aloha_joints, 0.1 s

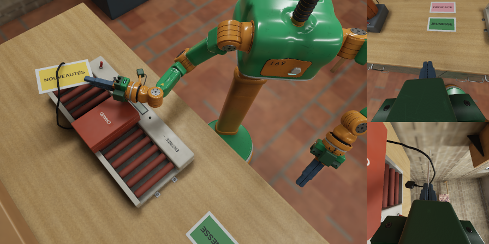R joints -19 30 37 102 -54 -76 -3, 165 -626 185, -19 -98 5, -13 7 99, 1. L joints 109 44 -120 118 -122 40 -122, 447 65 130, 54 -37 -76, -57 -82 -1, 0. Torso joints 862. Camera 636 -312 892, -43 1 -90, -5 100 4
[1.903, 0.768, -2.102, 2.064, -2.133, 0.694, -2.132, 0.00, -0.326, 0.529, 0.653, 1.779, -0.945, -1.323, -0.053, 0.01, 0.862]

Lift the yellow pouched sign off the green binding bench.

[1.903, 0.770, -2.103, 2.065, -2.134, 0.692, -2.133, 0.06, -0.315, 0.519, 0.640, 1.786, -0.969, -1.344, -0.049, 0.00, 0.862]
